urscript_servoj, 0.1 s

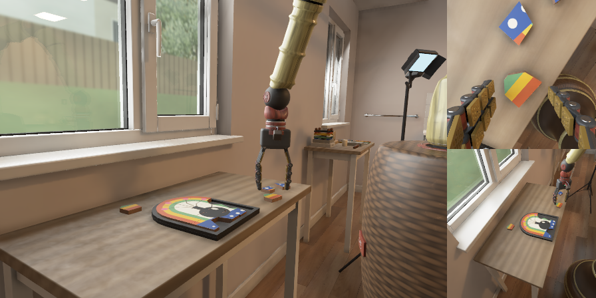R joints 45 26 38 90 1 26 30, 418 -381 53, 0 0 -100, -97 -26 0, 76. Torso joints 314. Camera 296 576 289, 29 -95 -13, -96 -30 2
servoj([0.7796, 0.4612, 0.6566, 1.5658, 0.0126, 0.4546, 0.5216])
rq_move(108)
set_torso([0.314])

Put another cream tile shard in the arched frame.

servoj([0.7809, 0.4644, 0.6576, 1.5633, -0.0065, 0.4505, 0.5612])
